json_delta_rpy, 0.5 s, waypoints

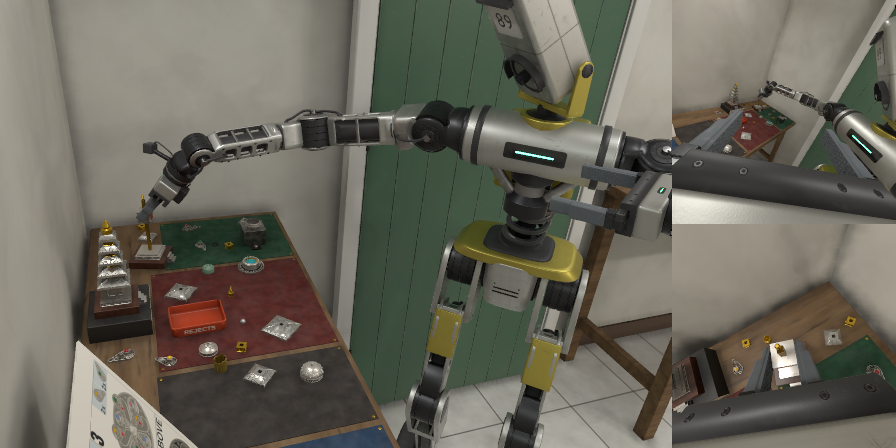R 341 -806 131, 27 -57 -77, -90 -43 1, 29. L 420 88 441, -25 -97 -7, -96 24 12, 110. Base. Camera 1244 84 750, -81 -36 -46, -43 90 6

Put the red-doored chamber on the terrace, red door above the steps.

{"right": {"position": {"x": -1.6, "y": 1.6, "z": -72.7}, "rotation": {"roll": 0.0, "pitch": -0.1, "yaw": 0.0}, "grip": 0.18}, "left": {"position": {"x": 0.0, "y": -0.1, "z": -0.1}}, "base": {"forward": 0.3, "left": 0.1, "turn_left": 0.0}}
